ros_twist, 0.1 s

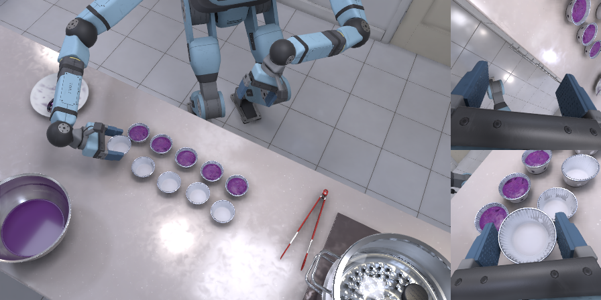R 613 -620 88, 15 86 -50, 99 -17 0, 74. L 608 -170 172, 16 -45 -88, -24 -88 41, 94. Camera 1346 -576 1249, -46 20 -86, 31 95 6

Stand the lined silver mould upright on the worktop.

right_twist: {linear: {x: -0.001, y: -0.010, z: -0.113}, angular: {x: -0.01, y: -0.04, z: 0.00}}
right_gripper: {position: 0.068}
left_twist: {linear: {x: 0.000, y: 0.000, z: 0.000}, angular: {x: 0.00, y: 0.00, z: 0.00}}
left_gripper: {position: 0.094}
